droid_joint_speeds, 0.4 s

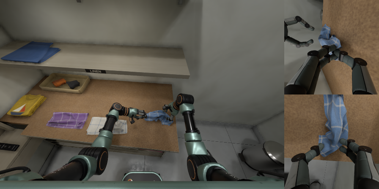R joints 14 0 88 15 -93 -7, 527 -177 891, 15 26 -95, 97 13 19, 40, tips 0 -29 145, 12 28 146, -12 28 146. L joints 19 -7 58 53 -74 -96, 527 -25 869, 10 -84 -53, -6 52 -85, 0, tips 0 15 143, 12 3 145, -12 9 141. Torso joints 836. Base. Head 0 50. Camera 131 0 1593, 64 0 -77, 0 -100 0

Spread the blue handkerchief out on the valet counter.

[-0.35, -0.25, 0.21, -0.50, 0.48, -0.38, 0.68, 0.000, 0.000, 0.000, 0.000, 0.000, 0.000, 0.000, 0.000, 0.000, 0.00, 0.00, -0.01, 0.00, 0.00, 0.00, 1.00, 0.000, 0.000, 0.000, 0.000, 0.000, 0.000, 0.000, 0.000, 0.000, 0.000, 0.000, 0.000, 0.000, 0.00, 0.00]
